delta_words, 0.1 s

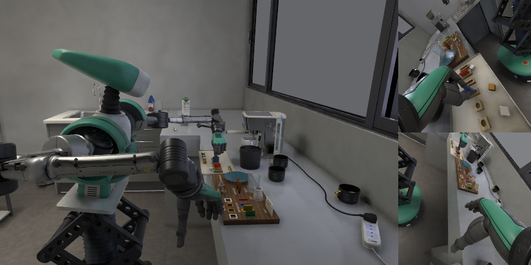R -9 354 511, 0 100 0, 45 0 89, 96, tips 15 -12 123, 21 106 124, 4 106 125, -13 107 122, -28 104 102. L 98 497 1365, 1 100 -7, -10 7 99, 0, tips 15 -37 124, 16 -54 125, 6 -44 71, -10 -41 63, -21 -39 56. Base. Camera 1395, 0 25 97, 100 -1 0

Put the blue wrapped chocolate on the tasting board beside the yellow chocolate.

R right 0t500500500i500500500r500500500 L right 1 up 31 near 5 tipaway 0t501489496i502511496m500500498r500500497l500500498 B500500500
